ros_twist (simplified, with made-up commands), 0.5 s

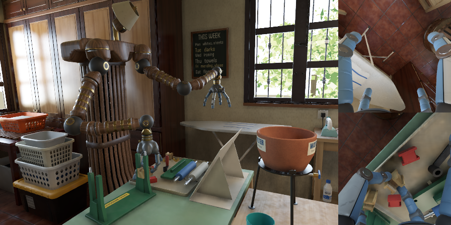R 522 -345 42, 0 0 -100, 100 6 0, 24, tips 0 -23 177, 143 0 160, 0 20 176, -139 0 164. L 607 565 299, 0 0 -100, 4 -100 0, 195, tips 0 110 179, 110 0 179, 0 -110 179, -110 0 179. Base. Camera 1314 -1426 596, -50 85 -17, 86 51 -4

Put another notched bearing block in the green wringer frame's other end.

right_twist: {linear: {x: -0.005, y: -0.025, z: 0.062}, angular: {x: 0.00, y: 0.00, z: 0.07}}
right_gripper: {position: 0.008}
right_thumb: {thumb_x: 0.000, thumb_y: 0.007, thumb_z: -0.003}
right_index: {index_x: -0.023, index_y: 0.000, index_z: 0.016}
right_middle: {middle_x: 0.000, middle_y: -0.006, middle_z: -0.002}
right_ring: {ring_x: 0.019, ring_y: 0.000, ring_z: 0.015}
left_twist: {linear: {x: 0.000, y: 0.000, z: 0.000}, angular: {x: 0.00, y: 0.00, z: 0.00}}
left_gripper: {position: 0.195}
left_thumb: {thumb_x: 0.000, thumb_y: 0.000, thumb_z: 0.000}
left_index: {index_x: 0.000, index_y: 0.000, index_z: 0.000}
left_middle: {middle_x: 0.000, middle_y: 0.000, middle_z: 0.000}
left_ring: {ring_x: 0.000, ring_y: 0.000, ring_z: 0.000}
cmd_vel: {linear: {x: 0.000, y: 0.000}, angular: {z: 0.000}}
